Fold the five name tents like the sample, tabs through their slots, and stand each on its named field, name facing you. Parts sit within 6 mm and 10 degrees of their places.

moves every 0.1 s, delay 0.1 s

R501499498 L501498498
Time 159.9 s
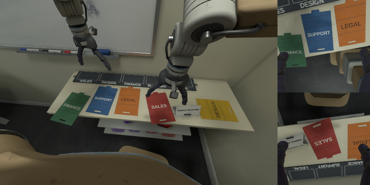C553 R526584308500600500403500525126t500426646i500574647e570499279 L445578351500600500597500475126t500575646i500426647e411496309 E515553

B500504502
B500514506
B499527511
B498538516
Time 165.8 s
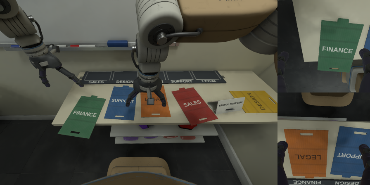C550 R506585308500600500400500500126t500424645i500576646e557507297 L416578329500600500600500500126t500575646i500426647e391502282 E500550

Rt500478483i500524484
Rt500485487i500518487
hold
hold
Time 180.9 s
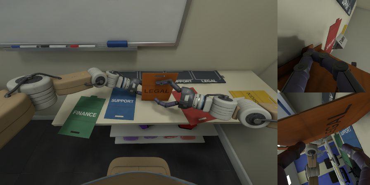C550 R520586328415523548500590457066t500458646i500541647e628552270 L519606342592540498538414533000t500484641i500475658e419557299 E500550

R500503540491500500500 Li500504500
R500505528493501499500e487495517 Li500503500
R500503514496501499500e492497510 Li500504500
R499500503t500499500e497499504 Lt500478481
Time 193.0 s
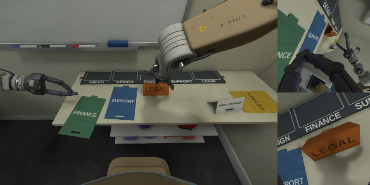C550 R521590348501581559592522467126t500406633i500593635e560499293 L422583330588540526526414544000t500475637i500467656e360538252 E500550

R506502494515483485500e490513505 Li500512500
R506503495515483485500e491515506 Lt500490490i500512500
R505502496512487489500e490512504 Lt500493493i500511500
R503500497506494495500e493507502 Lt500492493
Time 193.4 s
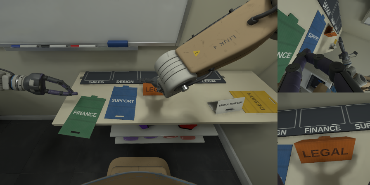C550 R524591346500566575600504496126t500407633i500593635e556502294 L422583330588540526527414544000t500475637i500466657e360538252 E500550

Li500510499
Lt500493494i500510499
Lt500491493
Lt500492494i500511499
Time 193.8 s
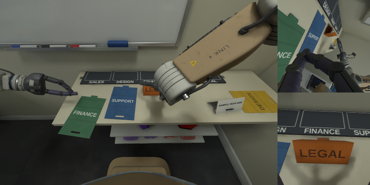C550 R524591346499562579600500501126t500407633i500593635e555503295 L422583330588540526527414544000t500475637i500467657e360538252 E500550

Lt500492493
R501498499 Lt500494494i500511499
Lt500492493i500512498
Lt500494495i500511498
Li500511499
Lt500493494
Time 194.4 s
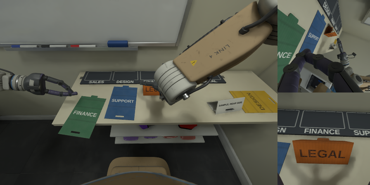C550 R524591346499562579600500501126t500407633i500593635e555503295 L422583330588540526527414544000t500474637i500467656e360538252 E500550

R501500500 Lt500495495
R501508504e504514507
R501517509e509526513 Li500511500
R501521512e511531514 Lt500495494i500511500
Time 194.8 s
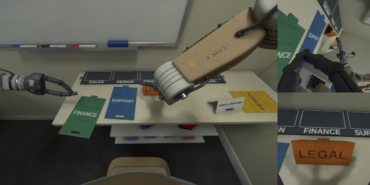C550 R524594348499562579600500501126t500407633i500593635e556505296 L422583330588540526527414544000t500474637i500467656e360538252 E500550

R501521512e511530512
R501521511e508527509
R501520510t500506505i500495503e508525507
R501512506t500512509i500489507 Lt500493494i500512499
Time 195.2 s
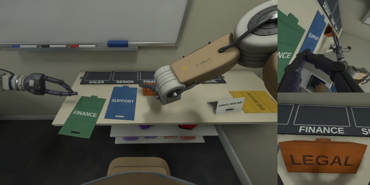C550 R524604353500562578600500501126t500407634i500593635e560518301 L422583330588541526527414544000t500476637i500468656e360538252 E500550

Rt500512509 Li500510499
Rt500512507i500488508 Lt500492493
Rt500501500i500498501 Lt500491493i500512499
Rt500503500i500492503 Li500511499
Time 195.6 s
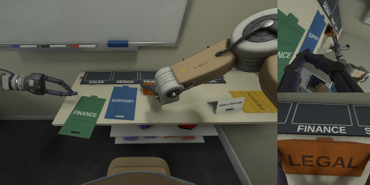C550 R524606355499562579600500501126t500417642i500587639e561521302 L422583330588540526527414544000t500475636i500468656e360538252 E500550

Rt500505502i500487505 Lt500493495
Rt500508504i500487506 Li500511499
R503496499i500489505 Lt500493494i500511499
R516486501e521493500 Lt500494495
